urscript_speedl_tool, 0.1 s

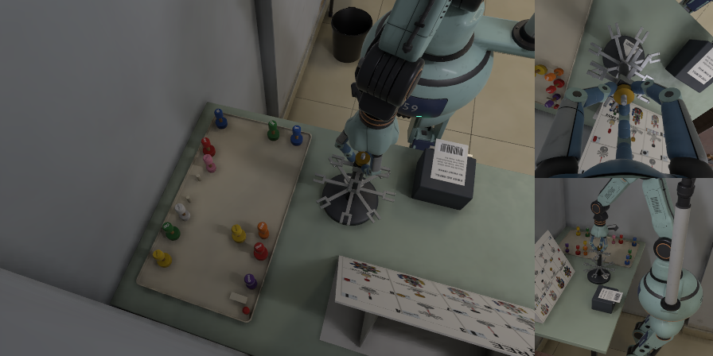R 150 685 385, 0 100 1, 95 0 -31, 24, tips 0 -20 146, 18 10 147, -16 10 146. Base. Camera 1677, -6 89 45, 100 7 0

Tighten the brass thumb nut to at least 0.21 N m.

speedl(in_tool([-0.001, 0.001, -0.008, 0.02, 0.02, 2.03]), a=5)
rq_move(240)
set_thumb([0.000, 0.000, 0.000])
set_index([0.000, 0.000, 0.000])
set_middle([0.000, 0.000, 0.000])
set_base([0.000, 0.000, 0.00])
